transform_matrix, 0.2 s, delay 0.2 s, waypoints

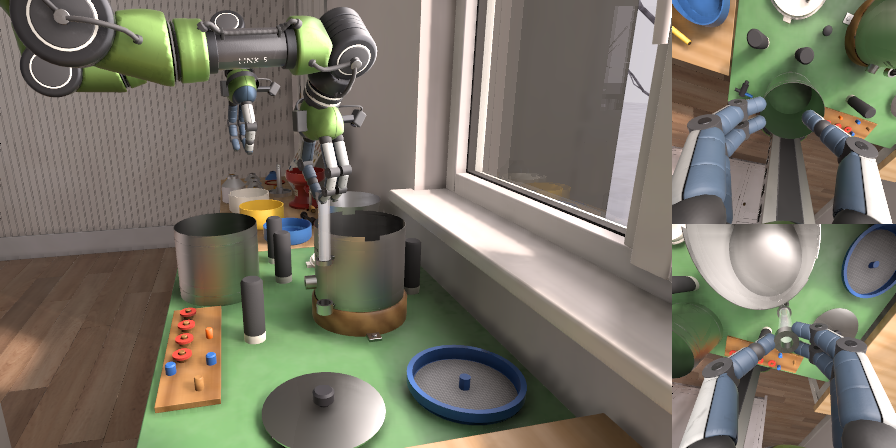R 580 -72 265, 2 -2 -100, 44 -90 2, 15, tips 0 -16 145, 12 17 146, -12 16 146. L 463 220 306, 0 0 -100, 25 -97 0, 40, tips 0 29 145, 12 -28 146, -12 -28 146. Base. Camera 450 -850 452, 18 94 -29, 98 -19 -1
right matrix: 0.898 0.439 0.023 0.580 0.439 -0.898 -0.015 -0.072 0.014 0.024 -1.000 0.265; gripper: 0.015; thumb: 0.000 -0.016 0.145; index: 0.012 0.017 0.146; middle: -0.012 0.016 0.146
left matrix: 0.967 0.255 -0.002 0.463 0.255 -0.967 -0.001 0.220 -0.002 0.001 -1.000 0.306; gripper: 0.040; thumb: 0.000 0.029 0.145; index: 0.012 -0.028 0.146; middle: -0.012 -0.028 0.146
base: 0.000 0.000 0.000

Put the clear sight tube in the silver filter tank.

right matrix: 0.898 0.439 0.022 0.580 0.439 -0.898 -0.016 -0.072 0.013 0.024 -1.000 0.210; gripper: 0.001; thumb: 0.000 0.002 0.137; index: 0.012 0.001 0.140; middle: -0.012 0.000 0.140
left matrix: 0.967 0.255 -0.001 0.463 0.255 -0.967 0.000 0.220 -0.002 0.000 -1.000 0.306; thumb: 0.000 0.030 0.146; index: 0.012 -0.027 0.147; middle: -0.012 -0.027 0.147
